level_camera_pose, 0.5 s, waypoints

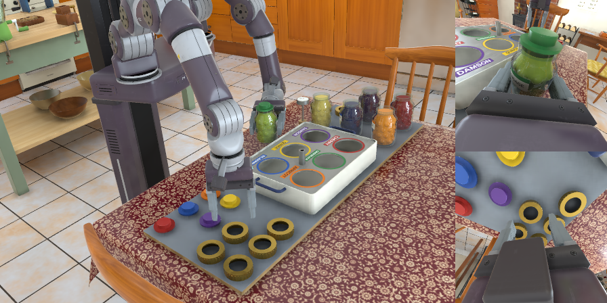R -43 579 781, 0 100 1, 100 0 -1, 71. L 57 587 1184, -21 17 -96, -98 0 21, 71. Base. Camera 660, -5 48 88, 100 10 0
R489645445500600501600500499071 L514647546479517404402500521071 B500500500

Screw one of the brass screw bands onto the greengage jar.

R489658446500600501600500500071 L514646546479517404402500521058
